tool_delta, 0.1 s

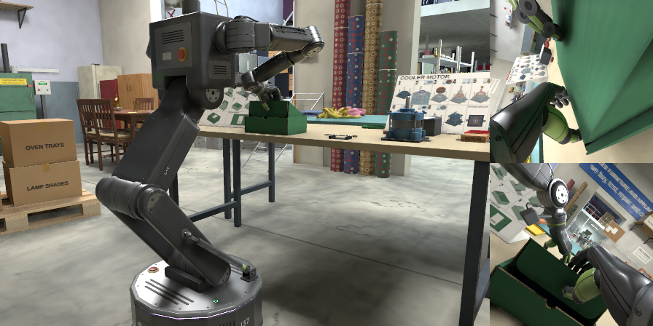R 114 55 1778, 30 83 46, 44 -55 71, 35, tips 14 23 124, 21 74 125, 4 72 125, -13 70 122, -28 72 110. L 167 120 1927, 28 90 33, -78 1 63, 60, tips 15 -9 124, 21 -84 125, 4 -84 125, -12 -85 122, -28 -87 110. Base. Camera 968, 0 18 98, 100 1 0

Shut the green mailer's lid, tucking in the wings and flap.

R501488511487500500485t502505500i500499500m500497500r500499500l500499500 L501500500500500501501t500500500i501500500m500499500r500500500l500500500
